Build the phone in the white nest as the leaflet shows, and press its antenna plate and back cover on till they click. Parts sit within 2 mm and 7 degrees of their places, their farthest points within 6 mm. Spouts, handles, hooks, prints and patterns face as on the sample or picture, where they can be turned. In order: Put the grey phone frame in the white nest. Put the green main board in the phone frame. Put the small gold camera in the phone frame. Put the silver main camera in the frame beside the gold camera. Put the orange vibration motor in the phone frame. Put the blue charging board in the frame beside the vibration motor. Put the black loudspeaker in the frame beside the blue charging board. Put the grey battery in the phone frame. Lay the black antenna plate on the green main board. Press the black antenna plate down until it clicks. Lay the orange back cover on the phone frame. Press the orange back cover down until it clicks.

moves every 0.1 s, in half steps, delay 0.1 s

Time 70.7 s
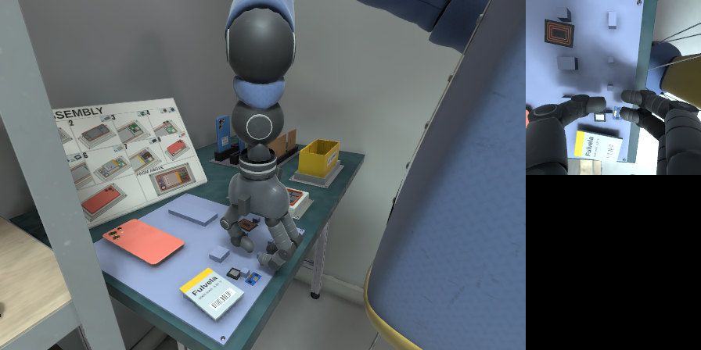C523 R499582351500600507585504448020t500478659i515520660m485521660e506430429

R511502473488510497500
R505508484490508497500
hold
hold
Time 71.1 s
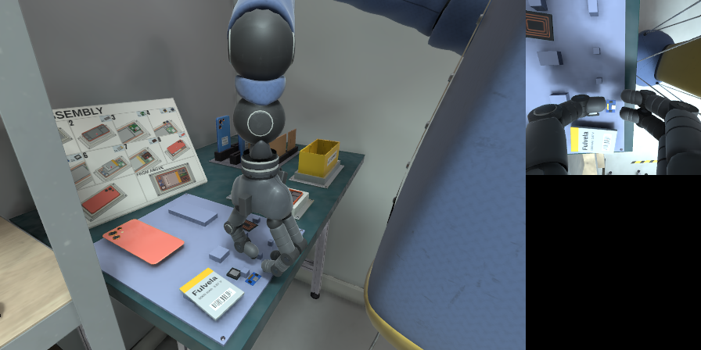C523 R501582347502600499581498442020t500478659i515520660m485521660e507434435

hold
hold
R500500496
hold
hold
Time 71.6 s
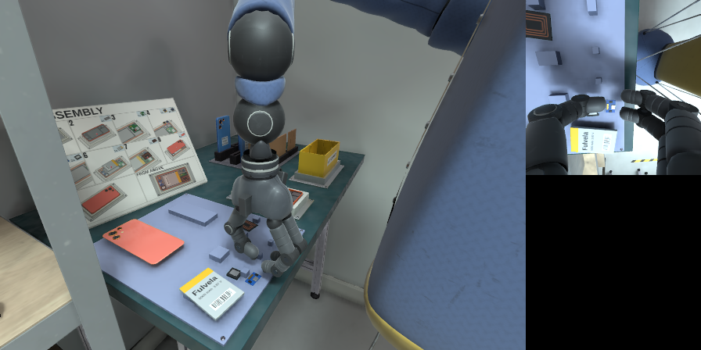C523 R501582347502600499581497442020t500478659i515520660m485521660e508435436

hold
R496490498504500502500
R490484499508500502500
R478488501512500501500
R470498502516500501500
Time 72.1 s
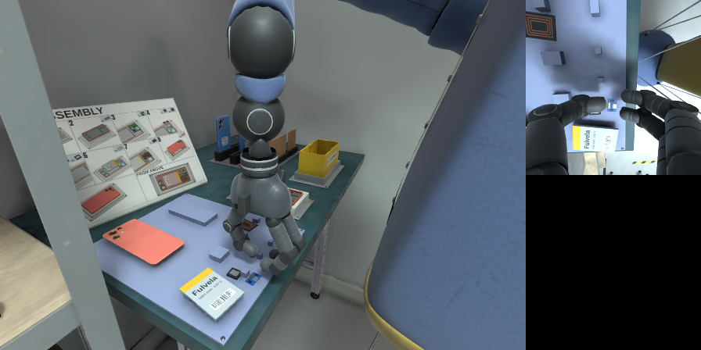C523 R500581347502600501582499442020t500478659i515520660m485521660e507433433

R476506501514500501500
R488510499510500501500e482498465
Re493498482
hold
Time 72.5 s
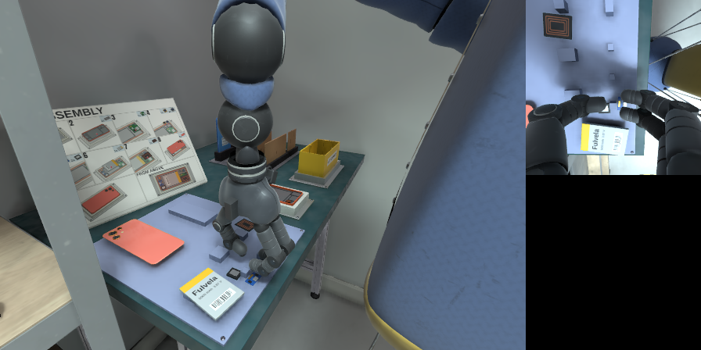C523 R495582348501599510581505442020t500478659i515520660m485521660e503431424

R502498500
hold
hold
hold
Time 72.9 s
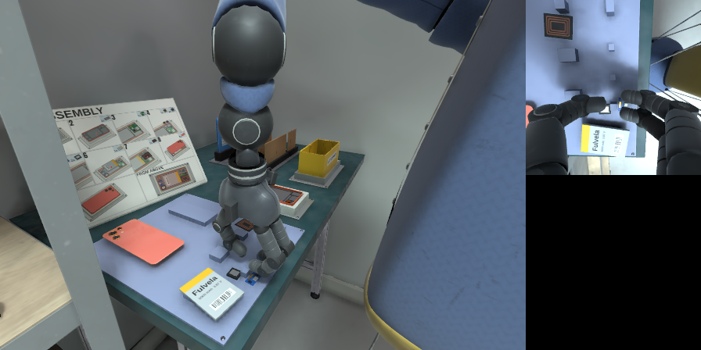C523 R495582348501599511582506442020t500478659i515520660m485521660e503430423

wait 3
R500508496
R500518496
R500522496
R502518498
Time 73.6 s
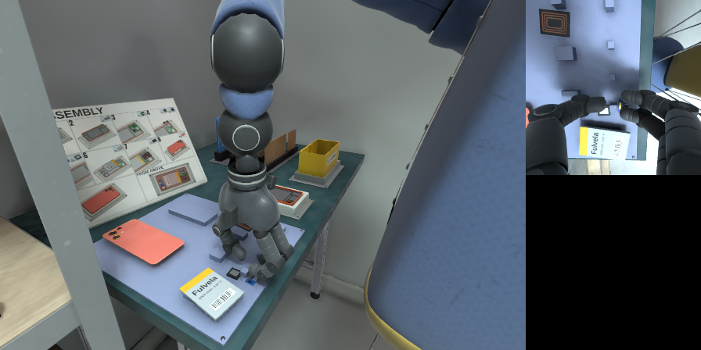C523 R495585348501599511582506442020t500478659i515520660m485521660e502432423

R502514498
R500510498
R500504498
R500502498
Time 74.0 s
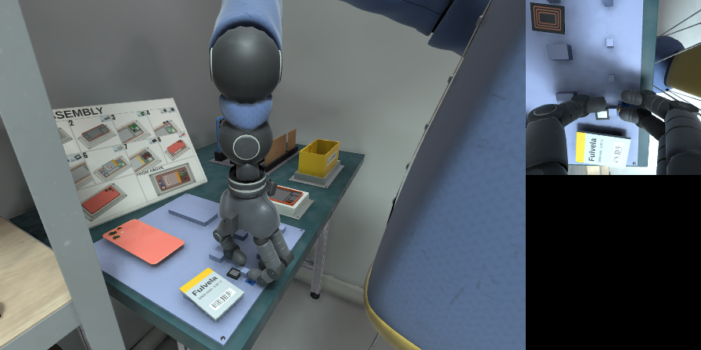C523 R495588348501599511582506442019t500478659i515520660m485520659e500435422

hold
Rm500502502
Rm500502503
R502502502
R506502506m500503503
R509502510m500503503
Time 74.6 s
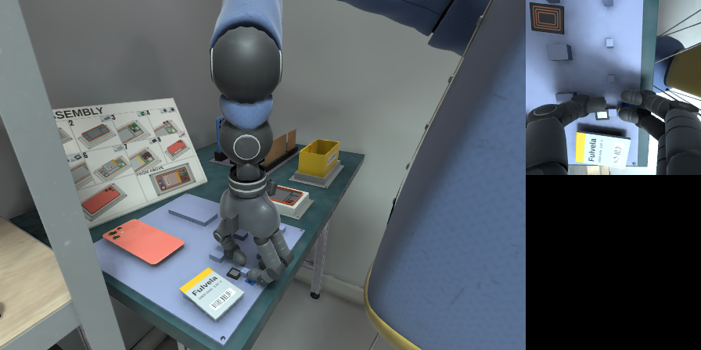C523 R496588348501599510582505442019t500478659i515520660m485519659e500435423

R511502511
R513502511m500504504
R513502511
R509502514m500505504
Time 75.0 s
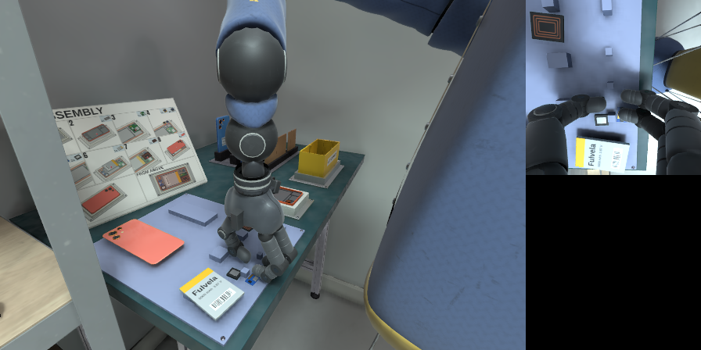C523 R498588350501599510582505442020t500478659i515520660m485520660e501435425

R505500514m500503502
R501500510m500503502e504494504
R500502504
Rm500500499
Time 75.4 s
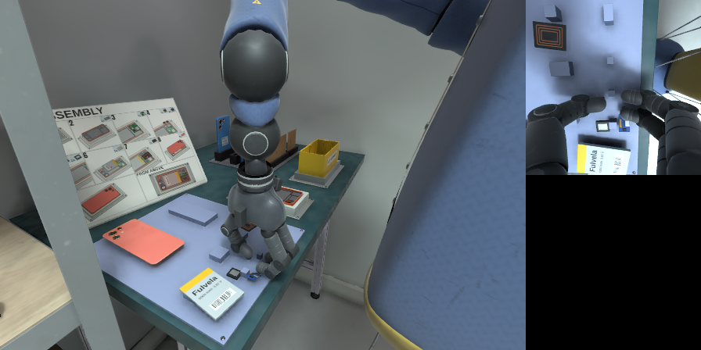C523 R498588353501599510582505442021t500478659i515520660m485522661e503434427

hold
hold
Rm500499500
R500496498
R500492498
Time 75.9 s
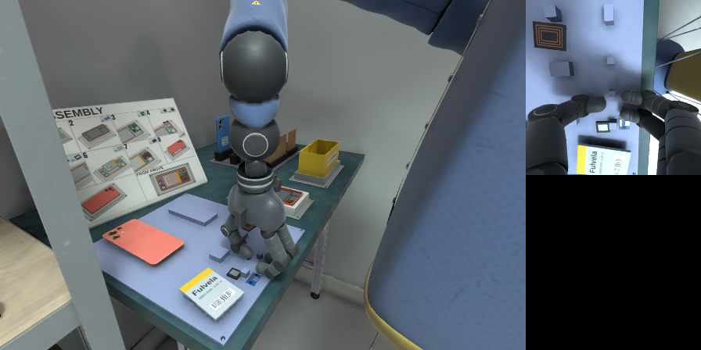C523 R498588353501599511582506442020t500478659i515520660m485521660e502434427

R500488498
R502482498
R502480498
hold
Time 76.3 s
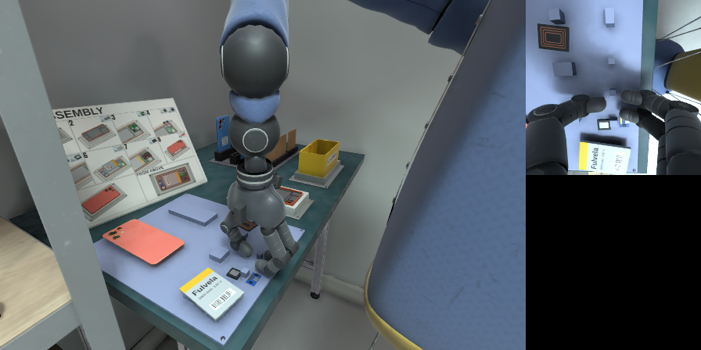C523 R498586353500599511582506442020t500478659i515520660m485521660e503432427

hold
hold
R500496496
R502488496496500500500
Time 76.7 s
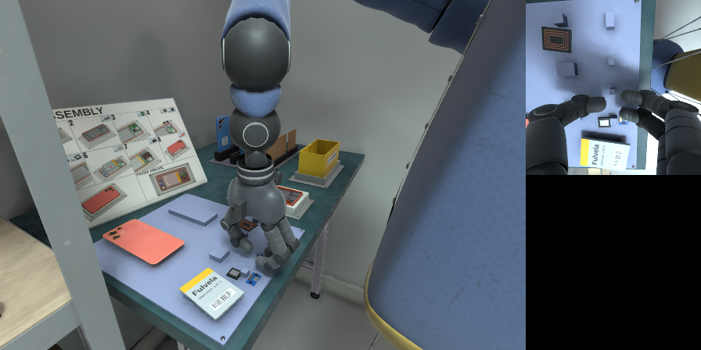C523 R498584353501599511582506442020t500478659i515520660m485521660e504431427

R502480492492500500500
R505482480488500499500
R508490468486500499500
R506502472488500499500
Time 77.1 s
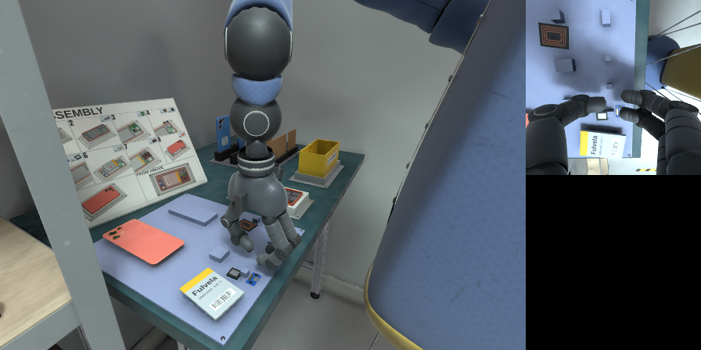C523 R499581350501600504582502442020t500478659i515520660m485521660e507431432

R503508484492500498500
R502506492
hold
hold
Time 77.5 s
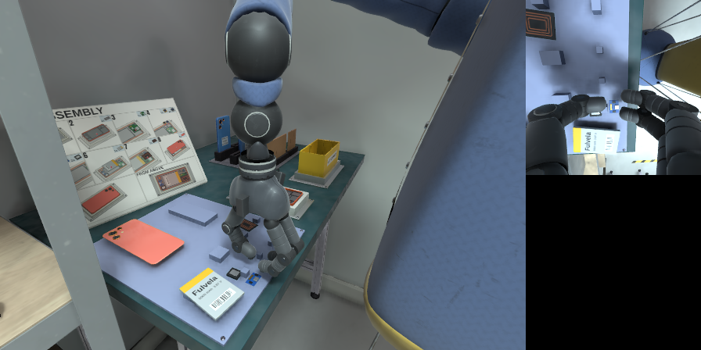C523 R500583347502600499582498442020t500478659i515520660m485521660e507435435

hold
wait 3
R488492499506500502500
R478486499514500501500
R476494499516500501500
